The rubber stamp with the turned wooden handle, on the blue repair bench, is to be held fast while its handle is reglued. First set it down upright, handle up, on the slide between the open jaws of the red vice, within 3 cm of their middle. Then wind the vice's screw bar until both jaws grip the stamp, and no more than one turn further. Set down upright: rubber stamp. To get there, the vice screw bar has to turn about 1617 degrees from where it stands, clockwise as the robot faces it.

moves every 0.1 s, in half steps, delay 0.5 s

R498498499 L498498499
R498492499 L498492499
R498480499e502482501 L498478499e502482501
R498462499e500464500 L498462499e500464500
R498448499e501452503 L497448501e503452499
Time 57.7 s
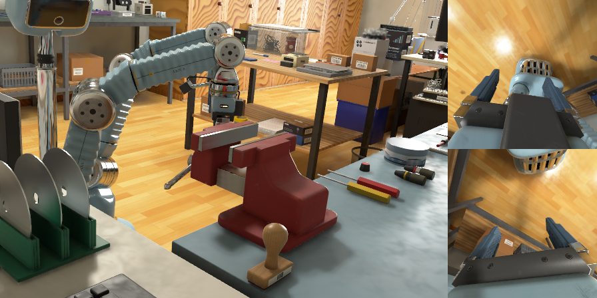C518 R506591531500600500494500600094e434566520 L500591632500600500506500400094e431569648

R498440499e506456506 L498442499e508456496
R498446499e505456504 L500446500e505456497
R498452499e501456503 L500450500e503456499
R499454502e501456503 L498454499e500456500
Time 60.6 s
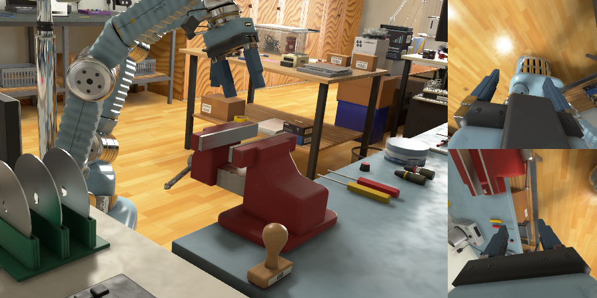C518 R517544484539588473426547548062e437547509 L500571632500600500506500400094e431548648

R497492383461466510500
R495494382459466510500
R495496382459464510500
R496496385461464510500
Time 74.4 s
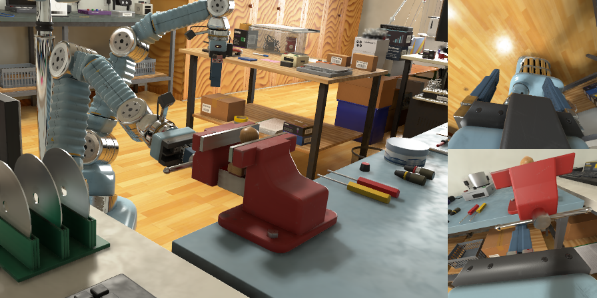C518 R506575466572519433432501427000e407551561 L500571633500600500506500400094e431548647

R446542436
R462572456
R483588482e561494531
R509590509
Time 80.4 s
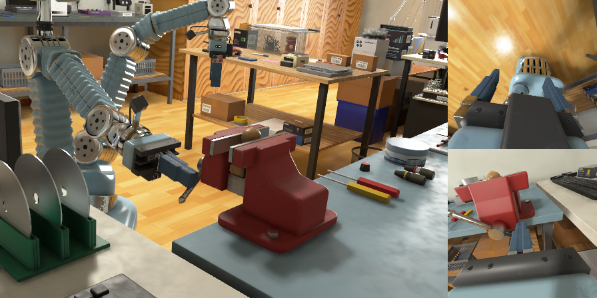C518 R496578447574516435434500425000e403546543 L500571632500600500506500400094e431548647

R499504502
R501508504
R500510506501500503500
R502512507
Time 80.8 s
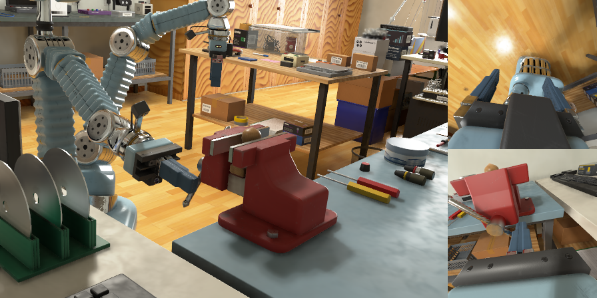C518 R496580447574517435434500425000e403546544 L500571632500600500506500400094e431548648

R502512507
R504512508
R504512508
R504514508
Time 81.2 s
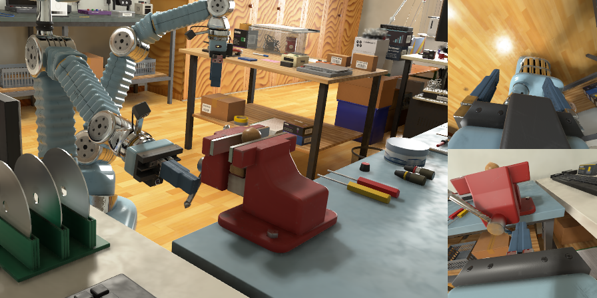C518 R496581448574517435434500425000e404546544 L500571632500600500506500400094e431548648

R505516510
R507516511
R508518513
R499498497500500500500
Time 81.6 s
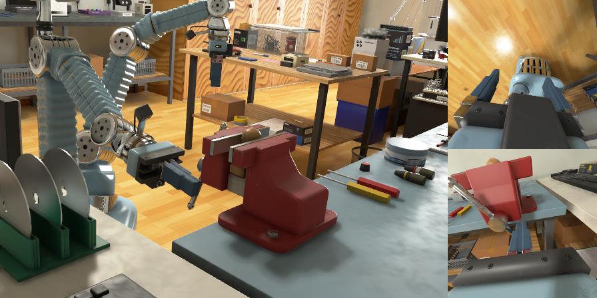C518 R497582449574516434434500425000e406546546 L500571633500600500506500400094e431548648

hold
hold
hold
R501500503
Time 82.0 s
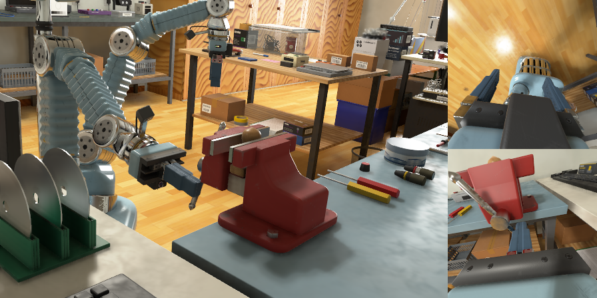C518 R498582449573515434433500426000e408546547 L500570632500600500506500400094e431548648

hold
R496496499
R486492491e490498492
R475488492e479502499
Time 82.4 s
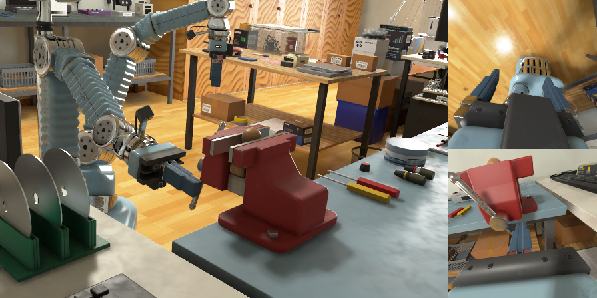C518 R497582449573515434433500426000e408546547 L500571633500600500506500400094e431548648

R462490506e466508514
R464494520e461512521
R479496514e477506513
Re494502504
hold
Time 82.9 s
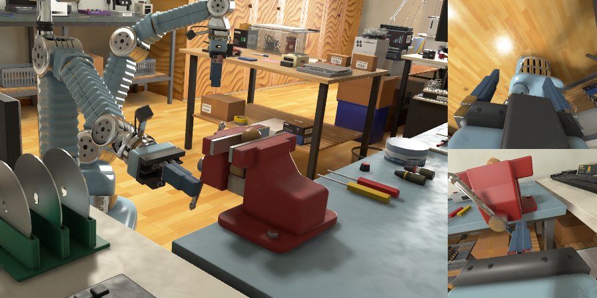C518 R496581448573516434433500426000e406546546 L500571632500600500506500400094e431548648

hold
Re507500504
R497496501e520500515
Re535502527
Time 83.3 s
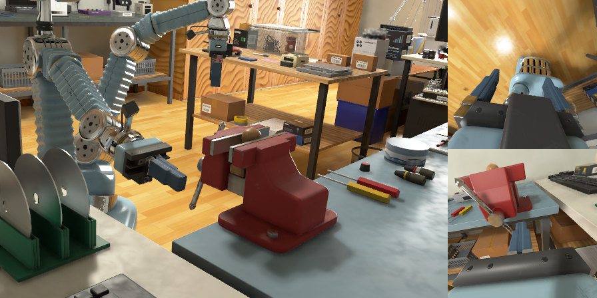C518 R491580450574516434433500426000e400547549 L500570632500600500506500400094e431548648

Re546504532
Re551508532
Re556510533
Re565512534
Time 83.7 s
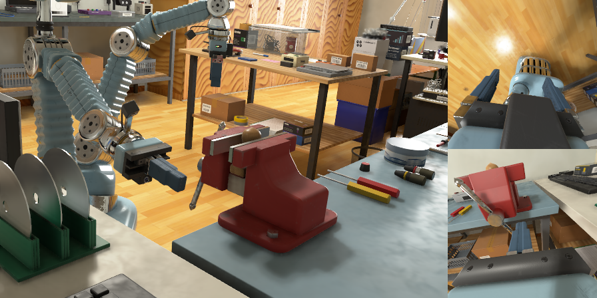C518 R491580450573516434433500426000e402547550 L500571632500600500506500400094e431548648

Re573516535
R492496504500500500540e554518533
R480494515500500500540e513516530
R468490527500500500540e475514532
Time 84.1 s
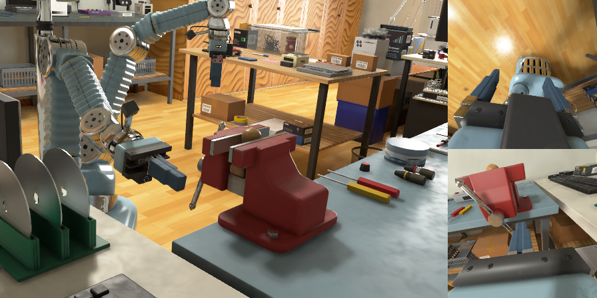C518 R491580450573516434433500426000e412549557 L500571632500600500506500400094e431548648

R459490535500500500540e454518535
R459488535500500500540e458522539
R462490532500500500540e476526541
R468490525500500500533e490524537
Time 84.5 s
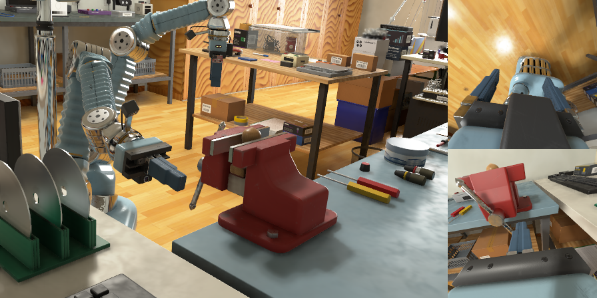C518 R490580451573516434433500426011e421552564 L500571632500600500506500400094e431548648

R474494521e489520528
R483494513e486512516
Re491506508
hold
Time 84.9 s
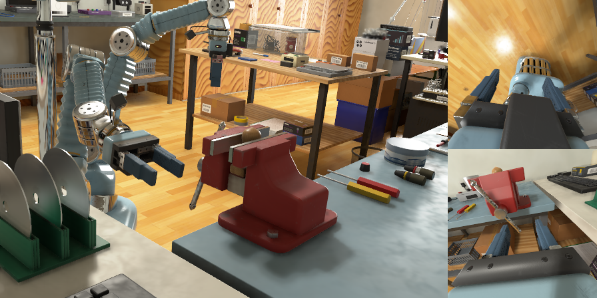C518 R482578458573516434433500426068e414556572 L500571633500600500506500400094e431548648

hold
R498498499
hold
hold
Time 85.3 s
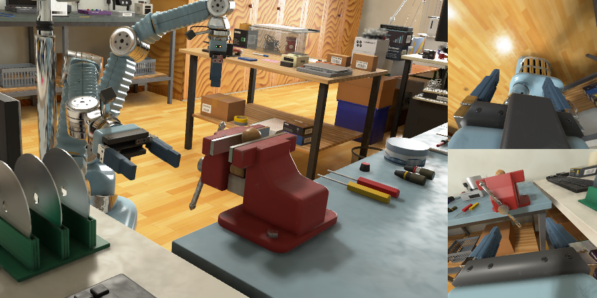C518 R478577462574515434433500426094e412559576 L500571633500600500506500400094e431548648

hold
hold
hold
hold
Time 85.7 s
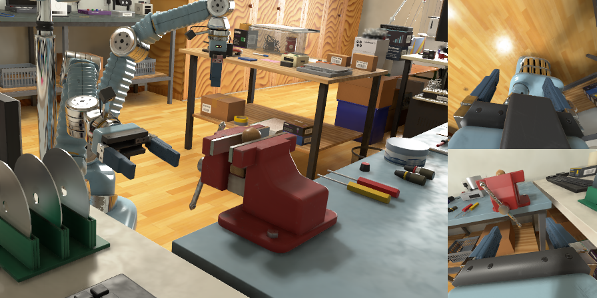C518 R478577462573516434433500426094e412559576 L500571633500600500506500400094e431548648

hold
hold
hold
hold
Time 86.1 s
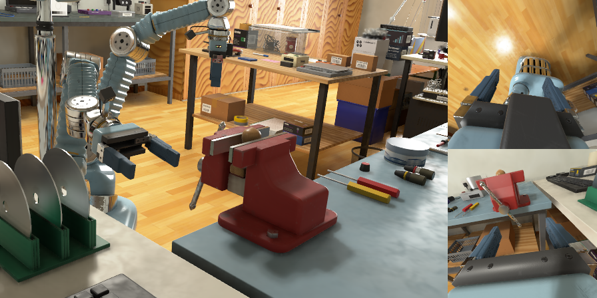C518 R478577462573516434433500426094e412559576 L500571633500600500506500400094e431548648

done
